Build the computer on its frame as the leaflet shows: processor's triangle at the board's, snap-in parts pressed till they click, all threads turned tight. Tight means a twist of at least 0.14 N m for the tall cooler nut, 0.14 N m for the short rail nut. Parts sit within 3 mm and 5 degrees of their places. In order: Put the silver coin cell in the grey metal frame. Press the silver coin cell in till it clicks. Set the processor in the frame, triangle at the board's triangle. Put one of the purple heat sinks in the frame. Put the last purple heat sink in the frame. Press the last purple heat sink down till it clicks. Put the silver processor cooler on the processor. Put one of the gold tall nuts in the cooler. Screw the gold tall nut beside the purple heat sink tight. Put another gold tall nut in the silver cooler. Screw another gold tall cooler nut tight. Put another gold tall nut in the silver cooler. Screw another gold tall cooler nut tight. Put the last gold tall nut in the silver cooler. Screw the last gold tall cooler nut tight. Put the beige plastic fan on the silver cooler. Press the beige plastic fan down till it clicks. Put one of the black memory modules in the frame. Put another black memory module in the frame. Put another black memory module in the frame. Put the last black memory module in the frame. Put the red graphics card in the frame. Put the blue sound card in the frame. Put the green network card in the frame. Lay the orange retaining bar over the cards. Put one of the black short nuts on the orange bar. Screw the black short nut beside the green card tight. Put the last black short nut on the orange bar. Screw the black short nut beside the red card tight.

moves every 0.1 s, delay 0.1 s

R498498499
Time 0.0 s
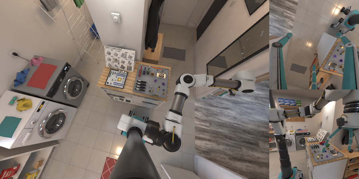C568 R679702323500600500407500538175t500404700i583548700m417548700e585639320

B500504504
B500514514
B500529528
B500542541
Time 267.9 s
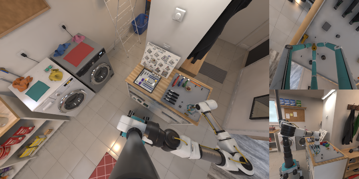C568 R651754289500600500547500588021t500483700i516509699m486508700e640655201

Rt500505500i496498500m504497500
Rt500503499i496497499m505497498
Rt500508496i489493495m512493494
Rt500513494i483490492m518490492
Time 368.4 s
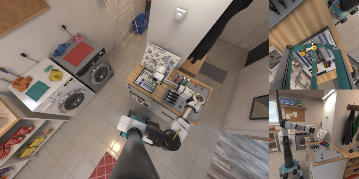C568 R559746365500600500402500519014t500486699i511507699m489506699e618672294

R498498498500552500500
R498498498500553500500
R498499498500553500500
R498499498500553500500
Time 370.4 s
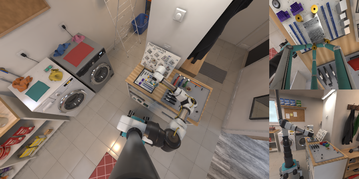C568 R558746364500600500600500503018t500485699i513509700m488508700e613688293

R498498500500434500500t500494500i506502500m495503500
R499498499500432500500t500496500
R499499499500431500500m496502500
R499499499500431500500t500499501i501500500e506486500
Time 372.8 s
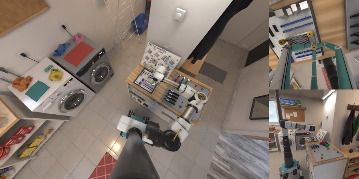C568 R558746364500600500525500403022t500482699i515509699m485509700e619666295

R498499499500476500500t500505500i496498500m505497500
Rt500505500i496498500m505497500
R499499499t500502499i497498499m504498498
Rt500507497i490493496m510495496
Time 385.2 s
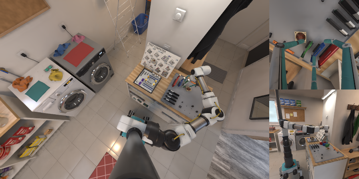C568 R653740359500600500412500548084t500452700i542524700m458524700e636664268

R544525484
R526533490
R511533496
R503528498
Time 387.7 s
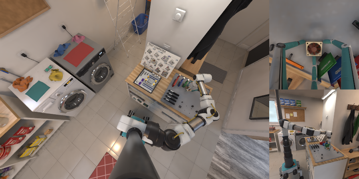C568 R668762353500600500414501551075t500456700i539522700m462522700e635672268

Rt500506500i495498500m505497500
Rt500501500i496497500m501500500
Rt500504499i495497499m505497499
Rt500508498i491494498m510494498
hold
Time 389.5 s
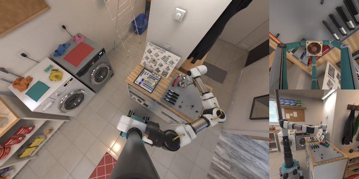C568 R637737360501600501404501527066t500461699i535521700m466520700e637663266

R420496514499481500500e487503525
R420496514499481501500e485501528
R420496515500481501500e482501532
R421497515500482500500e480502532
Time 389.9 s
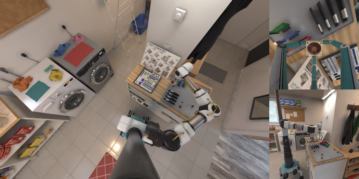C568 R609736366501600500400501504066t500461699i535521700m466520700e633665275

R421496515500481500500e476503535
R421496514500481500500i492493498e473502537
R421496514500481501500e470502537
R422498514500481501500
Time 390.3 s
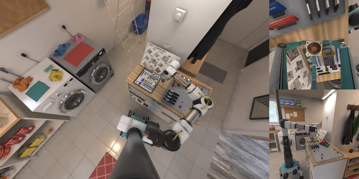C568 R582735371501600500402501481066t500461699i535520699m466520700e625665288

R425499513500481500500
R435505511501484500500
R447512509501488500500
R467519505
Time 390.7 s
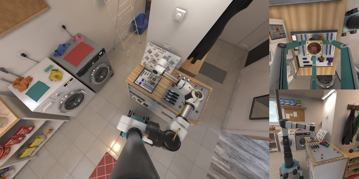C568 R558736376501600501408501461066t500461699i535520699m467520700e613666301

R484521502500497500500
R496516500
hold
hold
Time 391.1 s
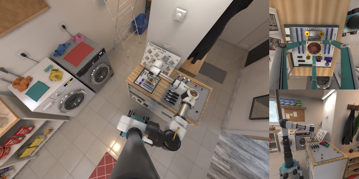C568 R552743377501600500410501457066t500461699i535520699m467520700e608670304

hold
hold
R498500500
R499501500501501499500
R499503500
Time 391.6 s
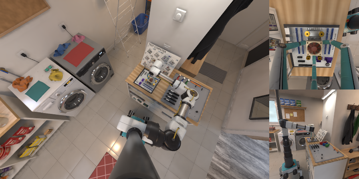C568 R552743377501600501410501457066t500461699i535520699m467520700e608671304

R499503499
R499504499
R499504499
R499505500
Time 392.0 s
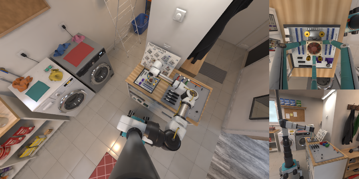C568 R553745377501600501409502458066t500461699i535520699m467520700e608672304

R498505500
R498504500
hold
Ri490494498m507495498
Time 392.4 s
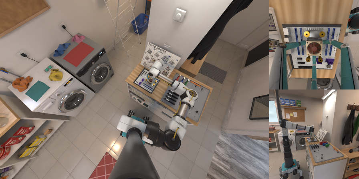C568 R552747377501600501409502458066t500461699i535520699m467520699e608672304

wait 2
R499500499t500503500i495497500m503497500
Rt500501500i500500501m500500501
Rt500499500i501500500m499501500
Rt500499500i502500500m499501500
Rt500498500i502501500m499501500
Rt500497500i502501500m498501500
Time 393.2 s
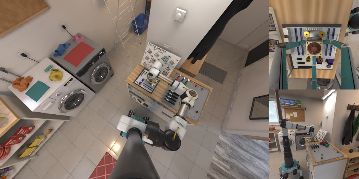C568 R553747377501600501409502458070t500459699i537521699m465521699e608673304

Rt500496500i503502500m497502500
Ri501501500m496502500
hold
hold
hold
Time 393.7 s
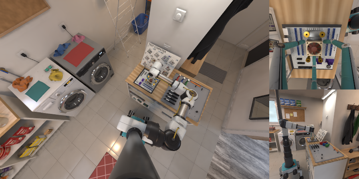C568 R553747377501600501409502458077t500455699i539522699m461523699e608673304

hold
R499496499
R499491499
R499486500
R498483500e501489502
R498486500499500500500t500506500i495497500m505497500
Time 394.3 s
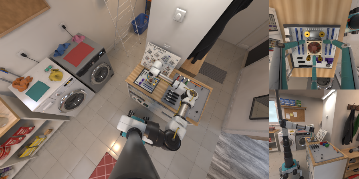C568 R553744377501600501409502458077t500455699i539522699m461523699e608672304

R497492500499500501500t500511500i490494500m509494500
R497498500t500512500i490494500m510494500
Rt500512500i490494500m510494500
R498500500t500503499i497498499m503498499
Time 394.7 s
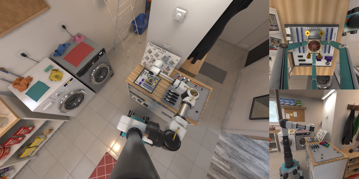C568 R552742378500600501409501458054t500468700i529516699m471517700e608669304

Rt500508498i489494497m510494497
Rt500502500i497499500m503498500
Rt500504500i496498500m505497500
Rt500499501i502501502m498501502
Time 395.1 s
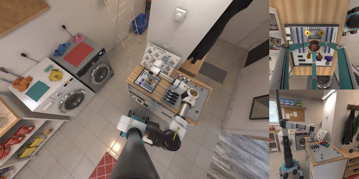C568 R552742378500600501409501458037t500475699i521512699m478512699e608669305

Ri502501501
hold
hold
R499499499
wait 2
R499500499
R499501499
R499503499
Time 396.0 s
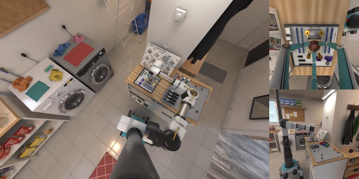C568 R552742378500600501409501458040t500474699i523513699m477513700e608670304

R499504499
R499504500
R499505500
R499507500
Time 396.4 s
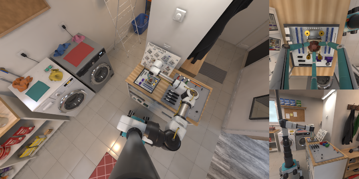C568 R552743378500600501409500458040t500474699i523513699m477513699e608670305

R499508499
R499510499i499500501
R499512499499500500500
R499514500
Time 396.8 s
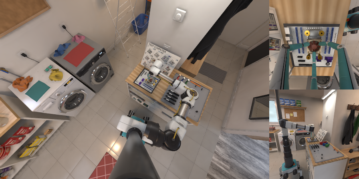C568 R552743379500600501409501458040t500474699i524513699m478513699e608671305

R499515500t500499501
R499516499t500503500i496498500m504498500
R499500501t500508498i490494498m510494497
R499500500t500513496i483491495m517490495
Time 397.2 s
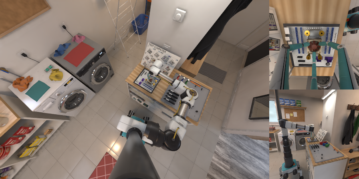C568 R552744380500600501409500458040t500474699i523513698m478513699e608671307

Rt500513497i483490496
Ri491495498
hold
hold
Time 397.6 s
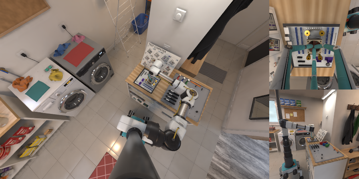C568 R552744378500600500410500457004t500488696i506503694m494503694e607671305

Rt500489504i514508505m486508506
R499492499t500487504i516509505m485509506
R499480498t500484502i517510503m483510503
R506473490500499500500t500502500i498499500m503499500
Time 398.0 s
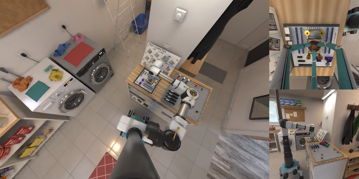C568 R552743378500600500409500457033t500477699i520511699m481511700e608670305

R517473477500496500500t500512498i486492497m514492497
R530482461500491500500t500500501i500500501m501500500
R539492450500488500500t500499501i502501501m498501501
R544501445500486500500t500500501i503501502
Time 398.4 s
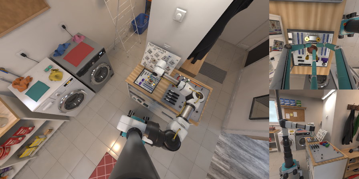C568 R559735369500600501412500452027t500478699i517510699m484509699e615667299

R545506443499486500500i498499500e545499443
R545507443499485500500
R544508442499486499500
R544508443499486499500
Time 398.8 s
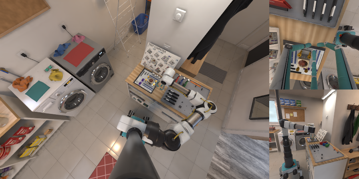C568 R575737349500600501422500437025t500481700i517509699m483510700e630667280

R544507443499486500500
R544507444499485500500
R544509444499485500500
R539512450499487499500
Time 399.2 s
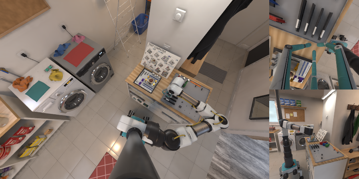C568 R590740330500600501434500425025t500481700i516510699m483510700e641666256

R532517458499490499500
R522521471
R511524485500497500500
R503520494
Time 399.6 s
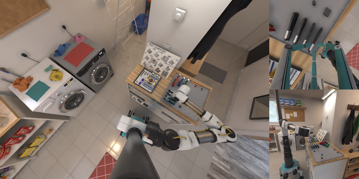C568 R601746316500600500443500418025t500481700i516510699m483510700e644665237

hold
R499503500
hold
hold
R500506499
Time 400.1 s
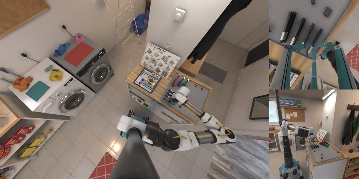C568 R602751316500600500444500417025t500481700i516510699m483510700e644666235

R502512498e500499497
R502515498
R501513499
R499509499
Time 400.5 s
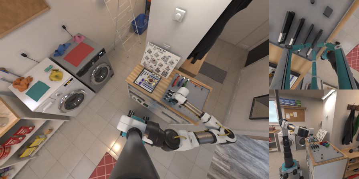C568 R602754315500600500444500417025t500481700i516510699m483510700e644666235

R498504499
hold
Rt500503500i498499500m502498500
Rt500505500i496498500m504497500
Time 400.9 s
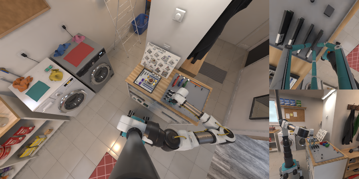C568 R602757315500600500444500417025t500481700i516510699m483510700e644667235

Rt500505500i496498500m504498500
Rt500505500i496498500m505498500
Rt500505500i496497500m504498500
Rt500505500i496497500m504497500
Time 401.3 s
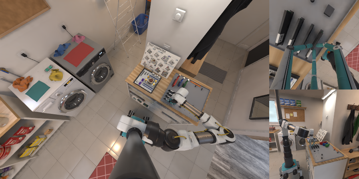C568 R602757315500600500444500417014t500487700i512507699m488507700e644667235

Rt500500499i500499500m505497500
Rm505497500
Rt500500499m505496499
Rm505496499
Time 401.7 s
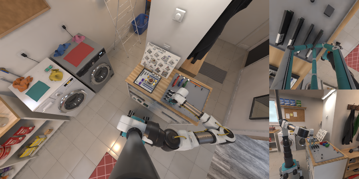C568 R602757315500600500444500417010t500488699i511506700m492505700e644667235

Rt500509497i488494495m511492494
Rt500518493i477487489m522486488
Rt500525489i472483485m528482483
Rt500524490m527483484
